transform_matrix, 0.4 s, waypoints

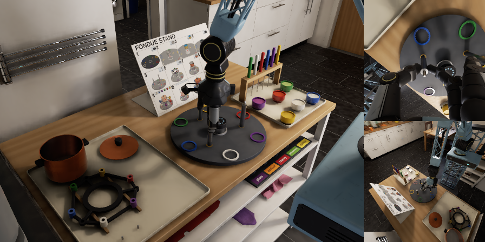R 576 -76 110, 3 -2 -100, 69 -73 4, 11, tips 0 -19 175, 30 106 172, 0 15 177, -30 95 176. Camera 71 637 727, 55 -61 -57, -74 -67 0
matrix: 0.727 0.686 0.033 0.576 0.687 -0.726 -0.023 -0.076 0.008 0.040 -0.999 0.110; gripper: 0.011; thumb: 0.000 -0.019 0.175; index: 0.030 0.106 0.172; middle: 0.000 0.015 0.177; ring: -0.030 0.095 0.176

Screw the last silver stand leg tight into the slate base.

matrix: 0.984 -0.178 -0.003 0.575 -0.178 -0.983 -0.042 -0.079 0.004 0.042 -0.999 0.108; gripper: 0.000; thumb: 0.000 0.002 0.166; index: 0.030 0.108 0.170; middle: 0.000 -0.015 0.162
